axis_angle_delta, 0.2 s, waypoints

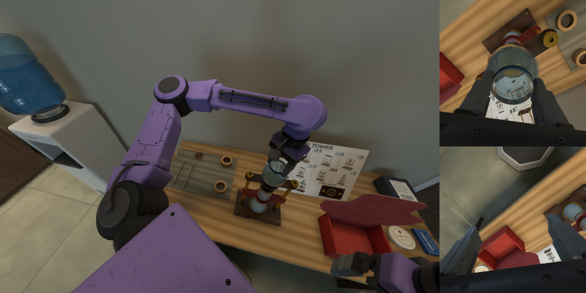R 281 -159 414, 0 0 -100, 0 100 0, 94. L 450 102 382, 0 0 -100, 26 97 0, 54. Base. Head 43 48. Camera 108 54 793, 49 46 -74, 68 -73 0

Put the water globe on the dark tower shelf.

right position: 0.0 0.1 0.1
left position: 0.0 0.0 -0.5; rotation: -0.97 -0.25 0.06 0.1; gripper: 4.7
base: 0.0 0.0 0.0
